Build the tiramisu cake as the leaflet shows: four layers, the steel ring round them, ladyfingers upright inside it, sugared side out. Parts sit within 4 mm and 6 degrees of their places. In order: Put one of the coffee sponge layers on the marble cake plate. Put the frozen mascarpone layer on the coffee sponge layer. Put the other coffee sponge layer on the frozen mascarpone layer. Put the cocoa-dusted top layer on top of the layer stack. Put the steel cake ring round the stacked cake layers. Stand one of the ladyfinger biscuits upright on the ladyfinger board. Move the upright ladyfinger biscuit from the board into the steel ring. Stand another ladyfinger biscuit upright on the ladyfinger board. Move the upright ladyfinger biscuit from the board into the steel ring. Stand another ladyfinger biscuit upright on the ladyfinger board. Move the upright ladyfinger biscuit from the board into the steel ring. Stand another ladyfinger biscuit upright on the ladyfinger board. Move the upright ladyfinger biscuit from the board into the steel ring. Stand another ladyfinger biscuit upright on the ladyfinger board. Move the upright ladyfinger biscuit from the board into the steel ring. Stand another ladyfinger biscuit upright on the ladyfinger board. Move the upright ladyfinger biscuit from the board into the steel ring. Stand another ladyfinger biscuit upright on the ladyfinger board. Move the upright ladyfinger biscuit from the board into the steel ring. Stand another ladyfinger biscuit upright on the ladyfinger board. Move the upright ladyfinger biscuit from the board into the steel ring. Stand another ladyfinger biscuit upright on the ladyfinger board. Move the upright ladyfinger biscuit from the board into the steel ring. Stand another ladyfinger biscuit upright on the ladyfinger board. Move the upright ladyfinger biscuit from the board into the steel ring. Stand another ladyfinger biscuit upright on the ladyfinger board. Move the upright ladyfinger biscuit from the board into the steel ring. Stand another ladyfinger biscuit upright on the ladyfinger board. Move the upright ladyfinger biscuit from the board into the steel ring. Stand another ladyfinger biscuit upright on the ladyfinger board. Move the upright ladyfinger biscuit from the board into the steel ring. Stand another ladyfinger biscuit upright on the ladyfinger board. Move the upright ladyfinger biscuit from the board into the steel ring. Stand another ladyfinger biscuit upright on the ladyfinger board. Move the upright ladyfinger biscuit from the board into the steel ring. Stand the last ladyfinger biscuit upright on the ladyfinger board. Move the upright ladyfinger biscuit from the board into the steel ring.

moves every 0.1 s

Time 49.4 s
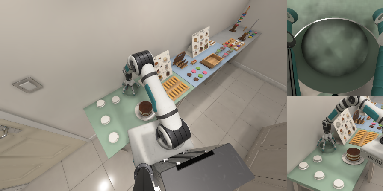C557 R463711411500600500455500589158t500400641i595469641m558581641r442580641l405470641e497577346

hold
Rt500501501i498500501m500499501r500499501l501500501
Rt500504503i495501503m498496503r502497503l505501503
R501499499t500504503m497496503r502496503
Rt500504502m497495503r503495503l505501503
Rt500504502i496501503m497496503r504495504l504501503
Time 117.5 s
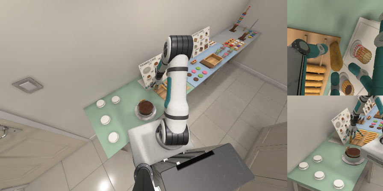C557 R532701412500599512502488599051t500467647i609465633m520527647r481527647l387463629e533557341

R500496506483501501500t500503499i503499497m498497499r502497499l501501501
R500498503491501501500t500501500i504499496m500499500r500499500l500501500
Rt500503500m499498500r502498500
Rm498497500r502497500l499500499
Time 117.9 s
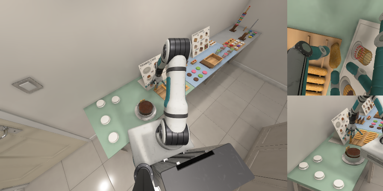C557 R532700412499600500503500600044t500470646i609465633m518525646r482524647l388464630e533561345

Rt500505500m497496500r503496500
Rt500505500m497496500r503496500
Rt500504500r503496500
Rt500505500m497496500r503496500
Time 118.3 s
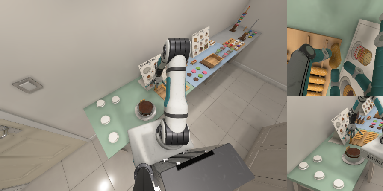C557 R532700413499600500503500600032t500477646i609465633m515520646r486519647l387464629e533561345

Rt500505500m497496500r503496500
Rt500505500m497496500r503496500
Rt500505500m497496500r503496500
Rt500505500m497496500r503496500
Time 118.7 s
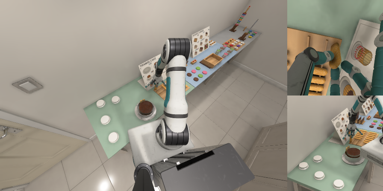C557 R532700413499600500503500600021t500483647i609465633m512516647r489515647l387464629e533561345

Rt500505500m497496500r503496500
Rt500505500m497496500r503495500
Rt500505500m497496500r503495500
Rt500501499m499499499r501499499
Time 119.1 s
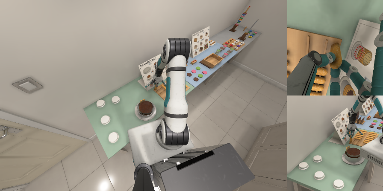C557 R532700413499600500503500600012t500487648i609465633m509512648r492511648l387464629e533561345

Rt500504497i503499497m498497497r503497497l501500501
Rt500508495i500499500m496494496r504494495l504501503
R500498499t500509494i497501503m496494496r504493495l506501505
R499491497500503500500t500509495i495502504l506502505
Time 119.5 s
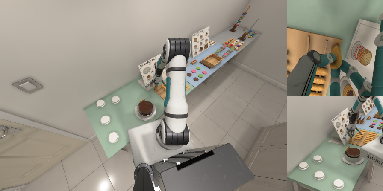C557 R532700412499600500504500600010t500488646i607465634m508511646r493511646l392465632e533561345

R496484493500507500500i494502505l506502505
R487479483500518500500i495502504m497494497r503494497l506502505
R479477474500529500500i495501504l506502504
R474477468500535500500i497501502l506502504
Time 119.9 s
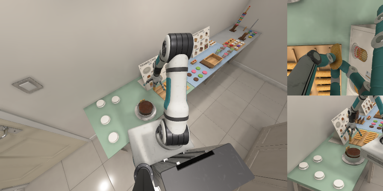C557 R525691404500600501535500594010t500488646i601467639m508511646r493511646l399467638e530553338

R473478466500538500500l507502504
R472478465499539501500i499500500l507502504
R472478465499539501500i498501501l506502504
R472479465500539501500i496501502m498494497l505502503
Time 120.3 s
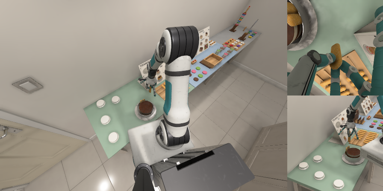C557 R513682390500600501581500558010t500488646i598468641m508511646r493511646l406469643e525543325

R471480465500538501500i495502503r503493497l505502503
R471481464499538501500
R471482464499539501500i496501502l503501501
R471485463499539501500
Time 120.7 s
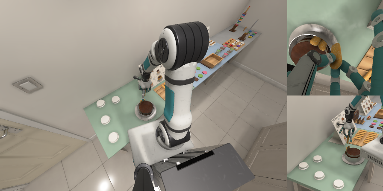C557 R500674374499600501600501504010t500488646i593470644m508511646r493511647l411471645e522536311

R471489463499538502500
R471499464499537502500i497501501r502493496
R474509467499534501500
R483519477499523501500
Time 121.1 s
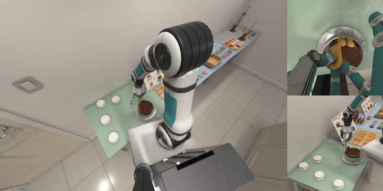C557 R488675360499600501589502454010t500488646i590471645m508511646r493510646l411471645e520533303

R492523488500512501500
R498516496
hold
hold
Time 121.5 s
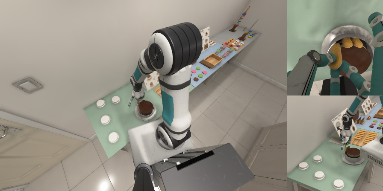C557 R486681358498600501586502449010t500488646i589471645m508511646r492510646l411471645e516535306

hold
R501499499
hold
R502499499
Rm499493497
hold
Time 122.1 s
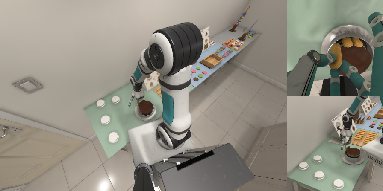C557 R486681358498600501586502449010t500488646i589471645m508511646r493510646l411471645e517535306

hold
R503502501499498500500
R504505501499496499500
R505508500500496499500
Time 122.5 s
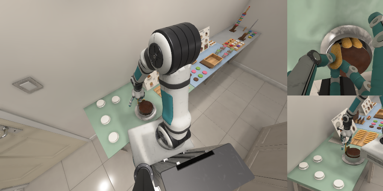C557 R487682358499600500587501451010t500488646i589471645m508511646r493510646l411471645e516535307

R504510498
R503512498
R502514499
R502516500501500502500
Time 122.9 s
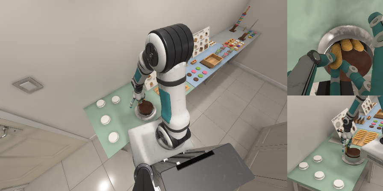C557 R488687358499600501588501453010t500488646i589471645m508511646r493510646l411471645e514538311

R502516500502500503500
R503516500r501493496
R502515500
R501512500500500500500
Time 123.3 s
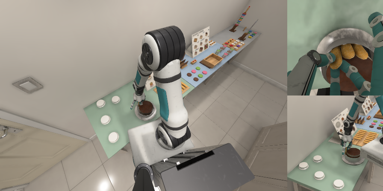C557 R488695358497600502588504453010t500487646i589471645m508511646r492510646l411471645e512541317

R501509500499500499500
R501506500
R502504499t500507496m499495498r501495498
R502501499500500500500t500502499m500498499r500498499
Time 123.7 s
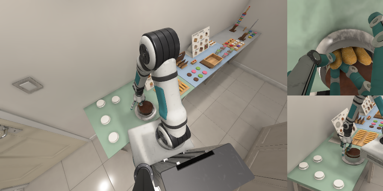C557 R488698358498600501588502453010t500487646i589471645m508511646r492510646l411471645e510543320

Rt500499500m500501500r500501500
Rm501501500
Rt500499500r499501500
Rm501501500
Rt500497500i503499499m502503500r497503500l497499499
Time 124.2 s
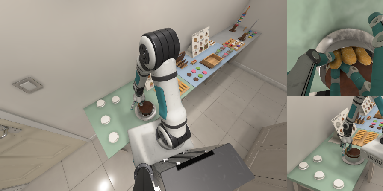C557 R488698358498600501588502453014t500485647i589471645m509512646r492512646l411471645e510543320

Rt500494499i510497495m503504500r496504500l490497495
Ri515495491m503504500l487496492
Rt500497500i513496492l487496492
Ri512496491l489496492
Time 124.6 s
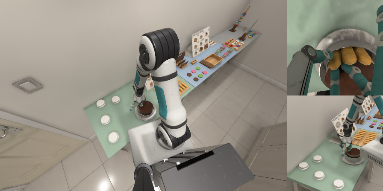C557 R488698358498600501588502453024t500480646i603466637m512516646r488515646l399468638e510543320

Ri509497493l492497494
Rr500501500l493497494
Ri504499496l495498496
Rl496499497
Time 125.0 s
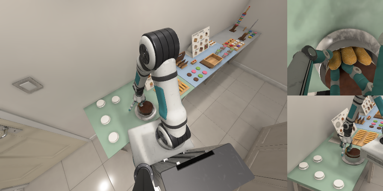C557 R488698358498600501588502453025t500480646i611464631m512517646r488516646l390464631e510543320

R501497499t500498500m501502500r499502500
R501487499t500494500m503505500r496505500l499500499
R502477500t500491500m505507500r495507500
R505472501499495499500t500489500m506509500r493509500
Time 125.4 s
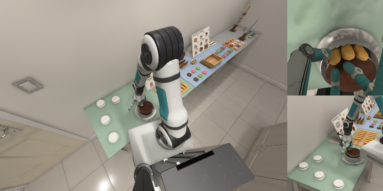C557 R488693358498600501588502453035t500474646i613464629m515521646r485520646l388464629e512540316

R510474503498487498500t500490500m506509500r494509500
R519484507496475496500
R527494510493465495500
R532502511491460496500r499501501
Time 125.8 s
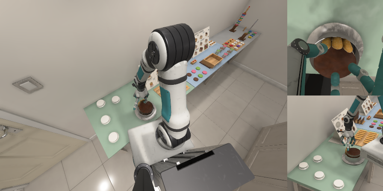C557 R496686361504600495599496486055t500464646i613464629m520529646r480529646l387464629e516538314

R535506511490459496500
R536507511490460497500
R537508511489461499500
R538508512487462500500
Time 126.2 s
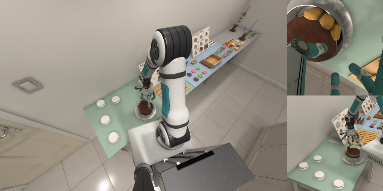C557 R511689366513598484589495546056t500464647i613464629m521529646r479529647l387464629e519542322

R538508513486463500500
R538508514486464502500
R539508514486465503500
R539508515485466504500
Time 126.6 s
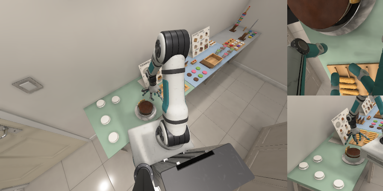C557 R528693371522594473552512585056t500464646i613464629m521529646r479529647l387464629e524549333

R538508516484466504500
R538508518483467505500
R538508519482468506500
R538509521482469507500
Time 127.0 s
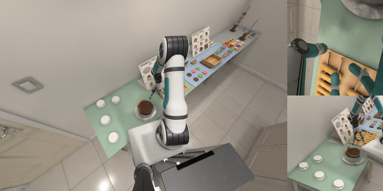C557 R545696379530588462504538592056t500464647i613464629m521529646r479529647l387464629e529559343

R537511521481470507500
R536512522481471507500
R533514522482474508500
R525514517486480506500
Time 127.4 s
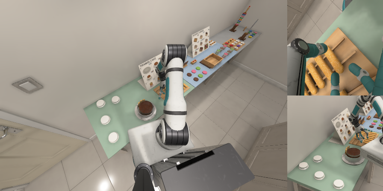C557 R560702388537580452462560571056t500464647i613464629m521529646r479529647l387464629e535573353

R516513510490487504500
R507507504495493502500
R502502501
hold
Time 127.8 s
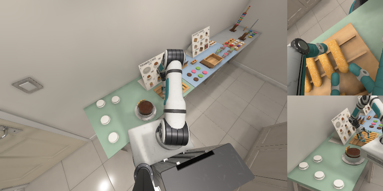C557 R565705391540576450451565559056t500464647i613464629m521529646r479529647l387464629e537580356

hold
hold
hold
R499499499
hold
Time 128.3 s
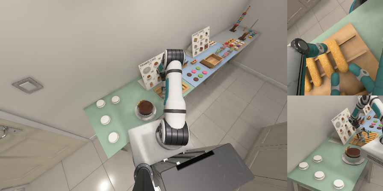C557 R565705391540576450452564559056t500464646i613464629m521529646r479529647l387464629e536580356

hold
hold
R503505496500503500500
R505510493501505500500
R504510494
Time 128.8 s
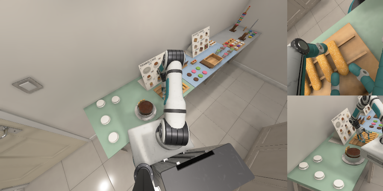C557 R566708390539577449454564561056t500464646i613464629m521529646r479529647l387464629e538581357

R500507496500501500500
R499505497
R499503499
R500502499
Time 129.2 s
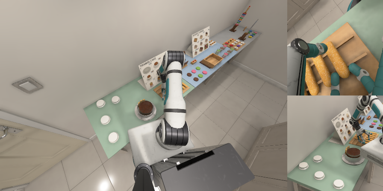C557 R565710389538577448455564562056t500464646i613464629m521529646r479529647l387464629e538583358

R500502499
R500502499
hold
Rr500502500
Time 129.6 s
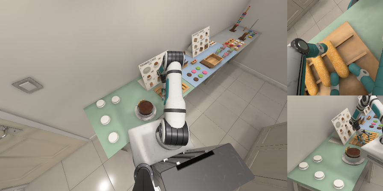C557 R565711389538577449455564562055t500464647i613464629m521529646r479527646l387464629e538583358

R501501498
Rr499503500
Rr499504501
R501500498500499500500
R502500499500496500500r499504502
R502501499499493500500t500502500m500499500r500502501
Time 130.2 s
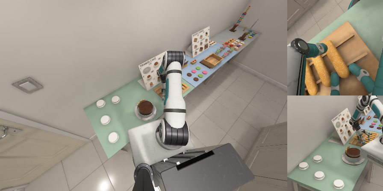C557 R566711389540577450453564561056t500464647i613464629m521530646r480528646l387464629e537583358

R501501499499494500500t500501500
R500502499t500503499i498500502m499498500r501498500l502500502
R500502500t500505498i494502505m498497499r502496499l505501504
R500501500t500504499m498499500r502497499l506502505
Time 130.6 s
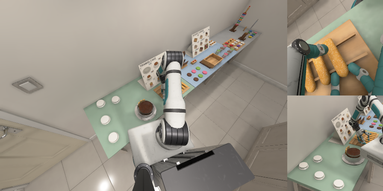C557 R566712390542577451450564558051t500467646i611464631m521526645r480527646l389464631e537583358

R500501500t500503499i494502505m498499500r502497499l506502505
Rt500502500i494502505m498499500l506502505
Ri494502505m498499500r502498499l506502505
R500498499t500502500i494502504l506502504
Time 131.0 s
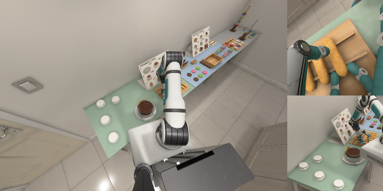C557 R565712390542576451450564558046t500471645i603467637m520525645r481525645l396466637e536584358

R500492499501500500500i494502504m497499500r502498500l506502504
R499485499504501501500t500502500i495502503l506502504
R495483499512505505500i494502503m497499500r503498500l506502504
R491484499520509509500m497498499r503498499
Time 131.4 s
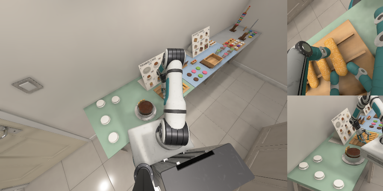C557 R564708390538582456450558564043t500473645i597469641m519524646r481524646l404469641e537576354

R489485500527512511500t500502499i497501502r503498499
R486487500531514512500m497498499r503498499
R485490500532515513500t500501500
R484491501531516513500
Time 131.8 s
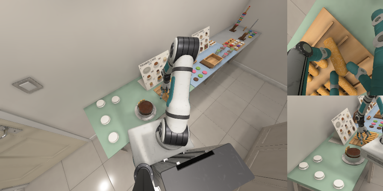C557 R558703391517598491459515590041t500475644i594470643m519523645r481523646l406469643e540557341

R483493502532516512500
R482494503532516511500t500501500r503498499
R482496504531515510500m497499500
R483497505530513509500
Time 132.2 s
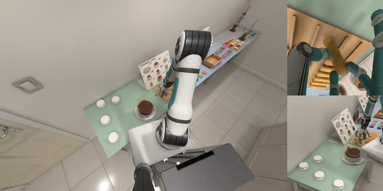C557 R550701395505594535483467593040t500475645i594470643m519523645r481522645l406469643e541549333

R482499505529512508500r504499500
R482501506529510507500m496498499
R485504506526508505500r504499499
R489508504519505504500t500501500m496498499r504498499
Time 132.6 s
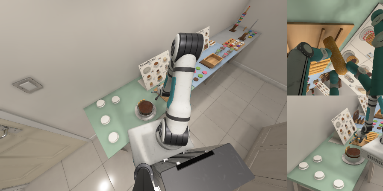C557 R543700399505572569501431572039t500475645i594470643m519522646r482521646l406469643e538554339

R493508502512503502500
Rt500501500
R500501499t500501500m496498499
Rt500496502i518494487m497501501r502503501l483495488
